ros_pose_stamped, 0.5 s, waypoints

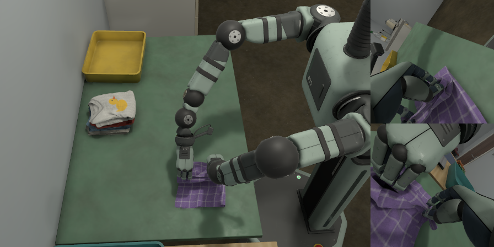R 517 109 835, 2 9 -100, 10 99 9, 0, tips 14 34 105, 19 47 105, 2 43 106, -11 39 102. L 417 109 834, 1 -1 -100, 2 100 -1, 0, tips 20 -35 103, 17 -44 105, 3 -36 104, -11 -38 102. Base. Camera 551 741 1920, -3 -62 -79, -100 5 -1
right_pose: {position: {x: 0.5169, y: 0.1087, z: 0.8346}, orientation: {x: 0.051, y: 0.998, z: 0.043, w: 0.007}}
right_gripper: {position: 0.0000}
right_thumb: {thumb_x: 0.0138, thumb_y: 0.0343, thumb_z: 0.1048}
right_index: {index_x: 0.0190, index_y: 0.0474, index_z: 0.1049}
right_middle: {middle_x: 0.0023, middle_y: 0.0431, middle_z: 0.1057}
right_ring: {ring_x: -0.0110, ring_y: 0.0391, ring_z: 0.1024}
left_pose: {position: {x: 0.4168, y: 0.1086, z: 0.8340}, orientation: {x: 0.008, y: 1.000, z: -0.004, w: 0.006}}
left_gripper: {position: 0.0000}
left_thumb: {thumb_x: 0.0202, thumb_y: -0.0352, thumb_z: 0.1027}
left_index: {index_x: 0.0174, index_y: -0.0439, index_z: 0.1052}
left_middle: {middle_x: 0.0031, middle_y: -0.0357, middle_z: 0.1042}
left_ring: {ring_x: -0.0108, ring_y: -0.0384, ring_z: 0.1024}
base: {forward: 0.0000, left: 0.0000, turn_left: 0.000}

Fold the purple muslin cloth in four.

right_pose: {position: {x: 0.5208, y: 0.1465, z: 0.8101}, orientation: {x: 0.057, y: 0.997, z: 0.048, w: 0.007}}
right_thumb: {thumb_x: 0.0173, thumb_y: 0.0663, thumb_z: 0.0865}
right_index: {index_x: 0.0164, index_y: 0.0306, index_z: 0.0968}
right_middle: {middle_x: 0.0041, middle_y: 0.0326, middle_z: 0.0998}
right_ring: {ring_x: -0.0109, ring_y: 0.0398, ring_z: 0.1023}
left_pose: {position: {x: 0.4192, y: 0.1470, z: 0.8096}, orientation: {x: 0.007, y: 1.000, z: 0.000, w: 0.006}}
left_thumb: {thumb_x: 0.0174, thumb_y: -0.0600, thumb_z: 0.0883}
left_index: {index_x: 0.0158, index_y: -0.0260, index_z: 0.0958}
left_middle: {middle_x: 0.0049, middle_y: -0.0288, middle_z: 0.0999}
left_ring: {ring_x: -0.0108, ring_y: -0.0383, ring_z: 0.1024}
